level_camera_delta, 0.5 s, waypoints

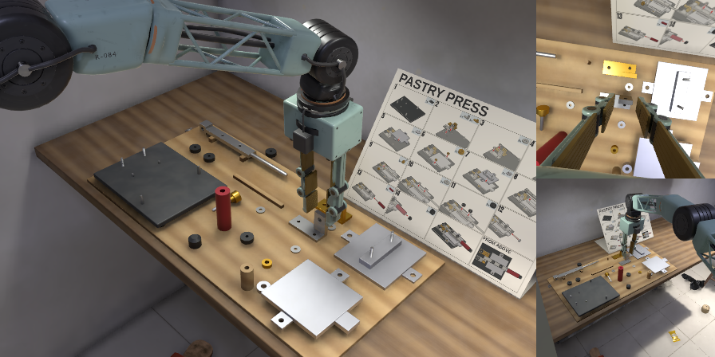R 106 763 928, 5 100 5, 70 0 -71, 46. Base. Camera 844, 0 60 80, 100 0 0

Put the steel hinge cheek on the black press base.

R501524501500500500500
